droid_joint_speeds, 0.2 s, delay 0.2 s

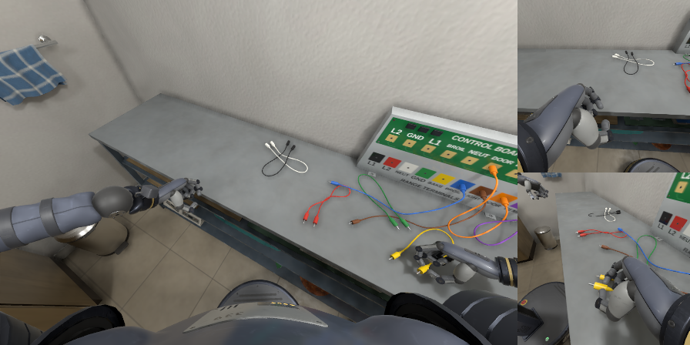R joints 114 133 -129 101 121 -72 -48, 200 -459 47, -19 54 -82, 94 34 1, 2, tips 19 34 106, 18 57 108, 7 45 63, -10 43 56, -22 42 51. L joints 72 79 -103 128 52 -21 68, 411 182 90, -10 -56 -82, -98 18 0, 13, tips 17 -27 107, 17 -67 107, 7 -44 74, -10 -40 66, -22 -39 60. Torso joints 751. Base. Head -2 52. Camera 125 -3 595, 62 -2 -79, -3 -100 0

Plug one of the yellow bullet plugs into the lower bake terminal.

[0.01, 0.06, 0.15, 0.26, -0.14, 0.43, 0.70, 1.00, 0.000, 0.000, 0.000, 0.000, 0.000, 0.000, 0.000, 0.000, 0.000, 0.000, 0.000, 0.000, 0.000, 0.000, 0.000, 0.00, 0.00, 0.00, 0.00, -0.01, 0.00, 0.01, 0.86, 0.000, 0.000, 0.000, 0.000, 0.000, 0.000, 0.000, 0.000, 0.000, 0.000, 0.000, 0.000, 0.000, 0.000, 0.000, 0.000, 0.000, 0.000, 0.00, 0.00, 0.00]
